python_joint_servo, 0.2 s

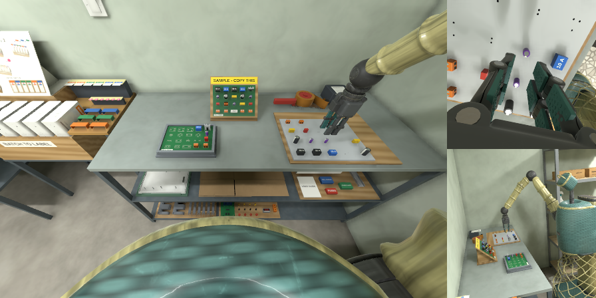R joints 159 26 -17 115 -27 -40 90, 598 -501 103, 0 0 -100, -100 8 0, 30. Torso joints 510. Base. Camera 127 -7 554, 65 -5 -76, -7 -100 0
arm.servo_j([2.783, 0.448, -0.289, 2.001, -0.467, -0.705, 1.575])
arm.gripper.move(0.030)
torso.move(0.510)
base.move(0.000, 0.000, 0.000)

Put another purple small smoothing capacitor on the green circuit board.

arm.servo_j([2.781, 0.470, -0.318, 1.985, -0.487, -0.702, 1.554])
